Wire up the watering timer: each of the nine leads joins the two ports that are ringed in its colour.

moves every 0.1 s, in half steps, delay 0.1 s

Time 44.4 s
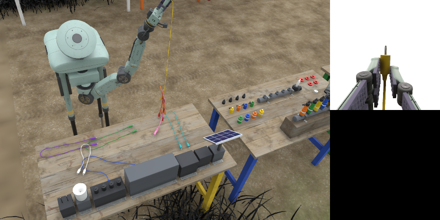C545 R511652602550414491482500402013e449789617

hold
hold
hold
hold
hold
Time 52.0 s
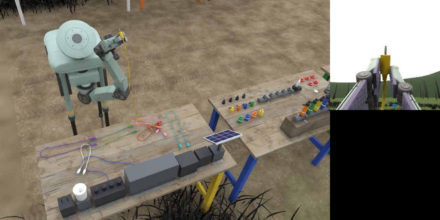C545 R456675541551436443426501433013e448801588

Re514488546
Re515482562
Re512480569
Re506476569
Re501476569
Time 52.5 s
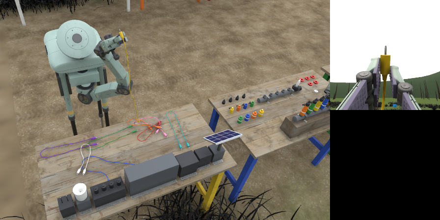C545 R456675541551436443426500433013e451797600

Re496474566
Re494478555
hold
hold
hold
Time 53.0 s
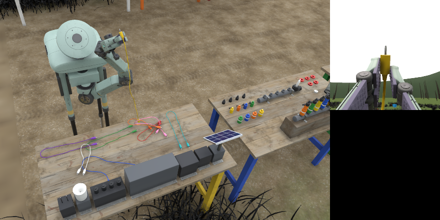C545 R456675541551436443426500433013e451792614

hold
hold
hold
hold
R512508521501494503500e508512493
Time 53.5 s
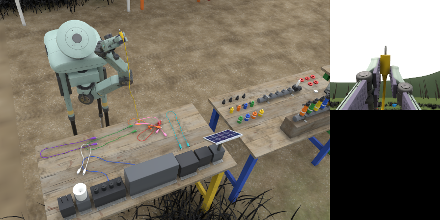C545 R456675541551436443426501433013e451792614

R524518542503488503500e518528484
R534526560505482504500e520530496
R540530570506478507500
R541530574506478507500
R541530574506478507500
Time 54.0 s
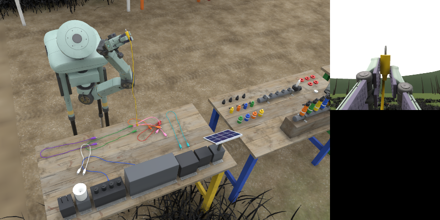C545 R463681553560440448435500424013e455798615

R543532573505478509500
R540530570503478508500e509512548
R531524556502482505500
R523518541502488505500
R512508521
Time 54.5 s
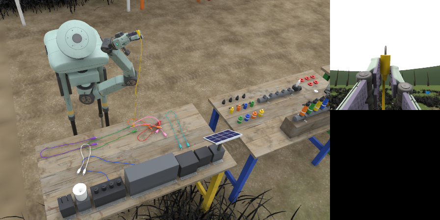C545 R474689572573445459451500413013e459802627

hold
R500500500500498500500
hold
hold
hold
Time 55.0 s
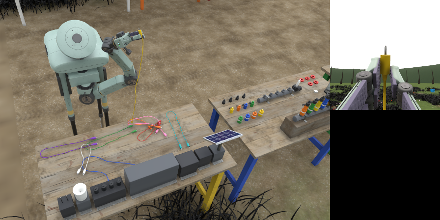C545 R476690574575447460453500412013e459803628

hold
hold
hold
hold
hold
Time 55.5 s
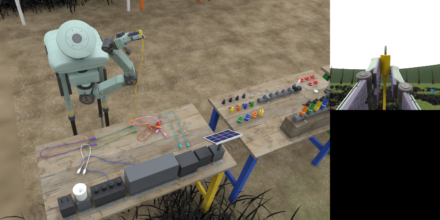C545 R476690574575447460453500412013e459803628

hold
hold
hold
hold
hold
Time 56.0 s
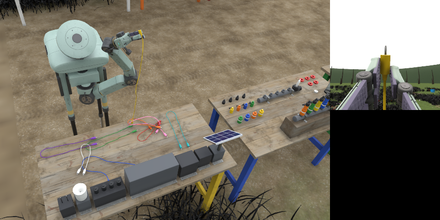C545 R476690574575447460453500412013e459803628

hold
hold
hold
R493500490500504500500
R487502481500508500500
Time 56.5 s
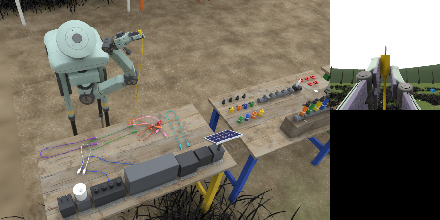C545 R476690574575447460453500412013e459803628

R478502468500510500500
R471502458500512500500
R466504454500514500500e497494479
R465506451502516501500e499496479
R469518453505516504500e500500480
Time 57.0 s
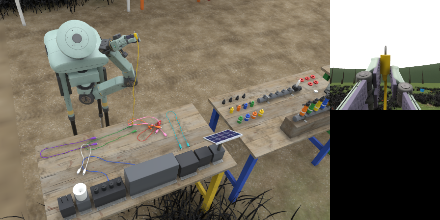C545 R470690567571447454446500416013e458802623

R475532455507514508500
R478546457510512511500
R476556456511512514500
R471560449512514517500
R465560437514518517500e500504476
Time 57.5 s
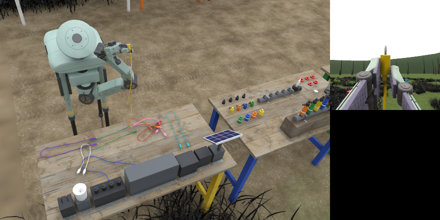C545 R462700553568456441434501425013e459804618

R462558434516520514500
R463554437514520513500
R468554445514516513500
R474556452515512511500
R481558465516510512500
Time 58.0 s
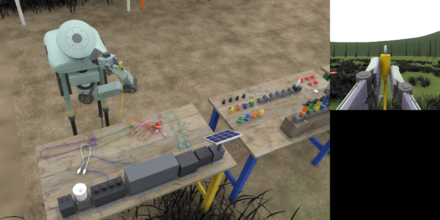C545 R452716537561473426423500436013e459806610

R489558475516506514500e502506496
R493558481517506515500
R495554482516504512500
R495552482515504511500
R494548484515504511500
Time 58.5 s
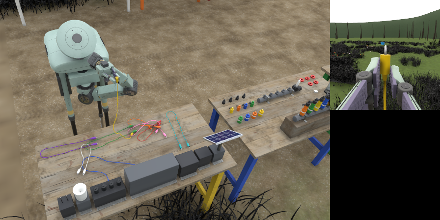C545 R448732530558492419419500442013e460809607

R496536489512502508500
R497522492507502503500
hold
R500502500502500501500
hold
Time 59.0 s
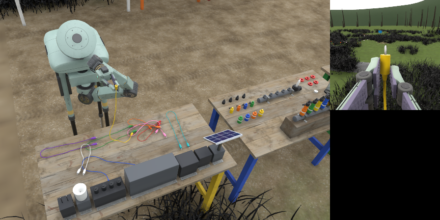C545 R447740527556502417417501444013e460810605

R500500500
hold
hold
hold
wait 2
R498524495505502504500
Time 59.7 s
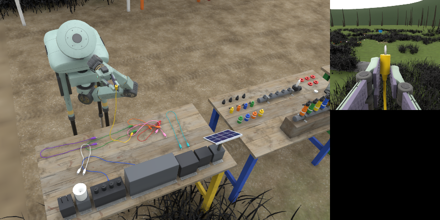C545 R447740527557503418418501443013e460810605

R495554491513502510500e505514498
R492584483520502514500e507520494
R490602480525504518500e509518509
R487616476528504520500e510510527
R490622478530504521500e508502539
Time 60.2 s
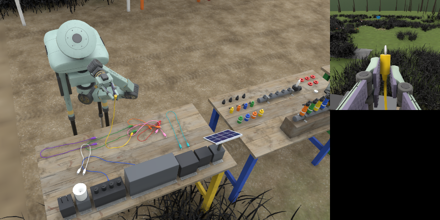C545 R445757523554519418416500445013e462814605

R489626477532506521500e507502541
R487626476534506522500e506506525
R487622476533506520500e503504517
R489628477533506520500e505516503
R488624479533506520500e507526485
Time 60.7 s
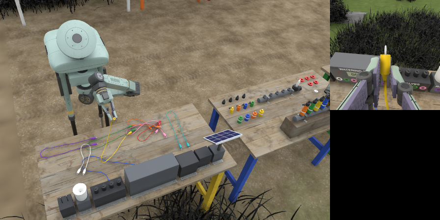C545 R442791517544551426414500449013e464816613

R486624478533504520500e503512493
R487626476533504520500e502508492
R488620479531504519500e505526476
R488620479531506519500e504538462
R487626476533506520500e503542460
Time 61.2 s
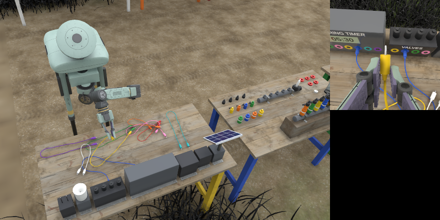C545 R439825511530577444412500452013e465821610

R486624478534504518500e501542456
R488622479532504517500e499546455
R493622472530504516500e495546454
R499620464526504514500
R508600455518504508500
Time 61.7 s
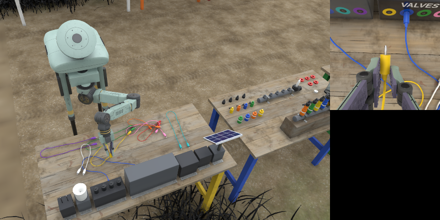C545 R435859504514595470410500456013e465833598

R515584448511502505500
R517558453
R517534464500500500500
R509512480
R503502493
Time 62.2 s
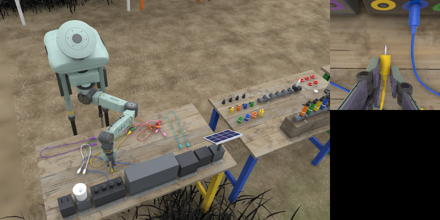C545 R439880492509598481409500458013e461843587

hold
hold
hold
R511498481e494490489
R523498464e489486477
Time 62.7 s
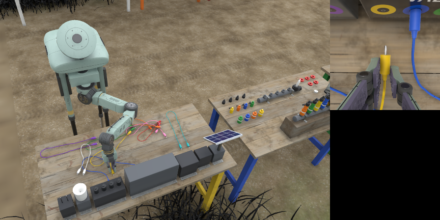C545 R439880492509598480409500458013e461843587

R521500464500498500500
R518502471
R513498477
R508498482500500500500
R508500484
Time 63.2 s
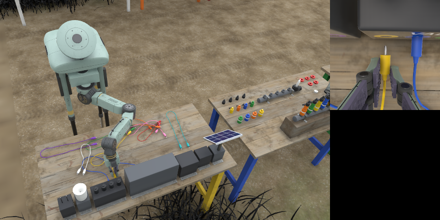C545 R444880483509598480410500457013e458841581

R507500485
R506500487
R506500487498500499500
R506500487497500497500
R508500484495500497500
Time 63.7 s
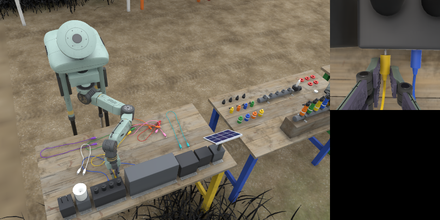C545 R445880480509598481410500457013e456841578

R508500484
R509500480495500497500
R511500476
R510500478
hold
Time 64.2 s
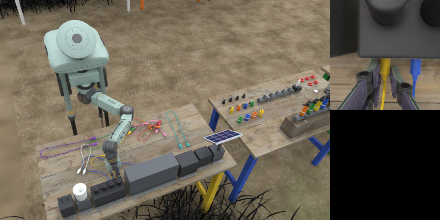C545 R446880478509598481410500457014e455841576

hold
R505500494495500497500
R501500503496500498500
R498500504
R498500504
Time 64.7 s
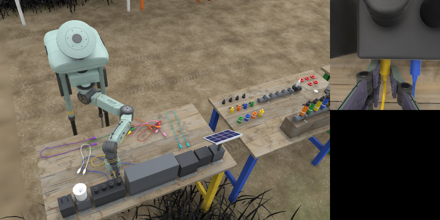C545 R446880478510598480410500457013e455841576

hold
hold
R498500504500500500512
hold
hold
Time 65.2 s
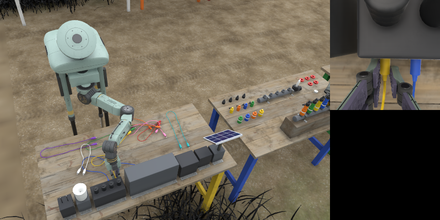C545 R446880478510597479410500457015e456842577

hold
R500500500
hold
R497490505e502486505
R493472515502500501500
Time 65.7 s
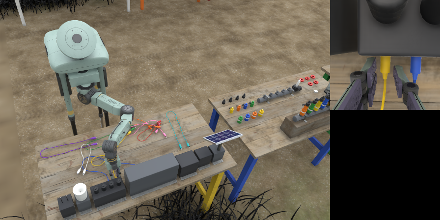C545 R446880478510597479410500457026e456842577

R487458529
R477452545503500503500
R477458549
R481466540504500502500
R488480525
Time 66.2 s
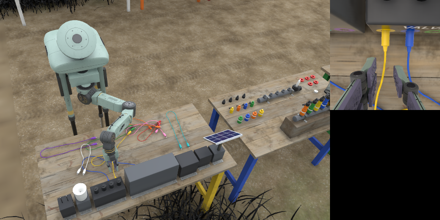C545 R442869488509598481410500457026e458837582

hold
R499500502
hold
hold
R487500505500516500500
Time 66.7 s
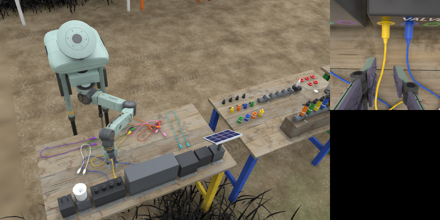C545 R441867490509598482410500457026e459836584

R473502510500532500500e505500509
R458502514500548500500
R448502518501564498500
R440504521501572498500
R436504523500578500500e503512503
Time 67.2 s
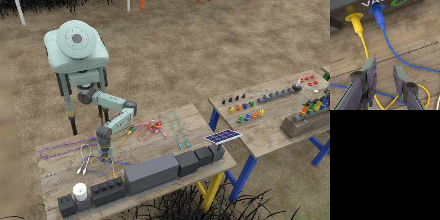C545 R430868494502598480400501498026e460837585

R437504522500576500500
R436504523500578500500
R436504523501578498500
R437504522501576498500e495512487
R436504523500578500500e495486491
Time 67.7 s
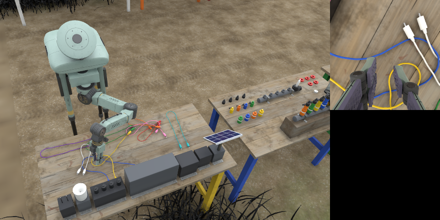C545 R413869500489598483424503565026e460842585

R438504524500576500500e493478490
R438504524500576500500e491496482
R436502523500578500500e486500474
R436504523500578500500e485484475
R438504524500576500500e485486475
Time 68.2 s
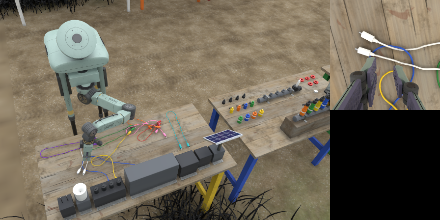C545 R396870507482598495487503599026e458840580

R438502524498576499500e480500467
R436504523500578500500e478484468
R439504522499578502500e474478466
R438504524499576502500e471488462
R438504524499578502500e469478463
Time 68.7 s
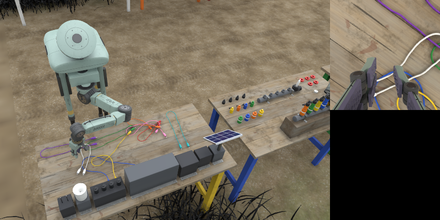C545 R379871514482598507556504583026e452836572

R438504524499578502500e467480462
R439502522497576501500e462472463
R436504523499578502500e459476461
R439504522499576502500e458478463
R441504523499574502500e456472466
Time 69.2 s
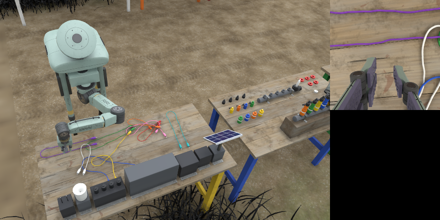C545 R362872521491598517597505523026e442830562

R446502521499570502500e454480466
R452502517499560502500e457500465
R463502514500546500500e465492475
R473502510500534500500e475476488
R487500505499518502500e487478499
